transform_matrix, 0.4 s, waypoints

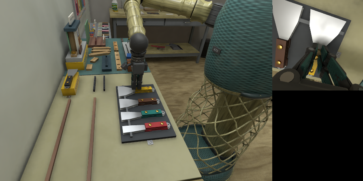R 598 -36 54, 0 0 -100, -7 -100 0, 11. Base. Camera 778 635 523, -21 -78 -59, -97 23 4
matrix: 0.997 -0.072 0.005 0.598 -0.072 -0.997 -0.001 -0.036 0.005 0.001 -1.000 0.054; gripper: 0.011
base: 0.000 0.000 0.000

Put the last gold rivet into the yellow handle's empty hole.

matrix: 0.998 -0.064 0.000 0.598 -0.064 -0.998 -0.002 -0.036 0.000 0.002 -1.000 0.050; gripper: 0.007
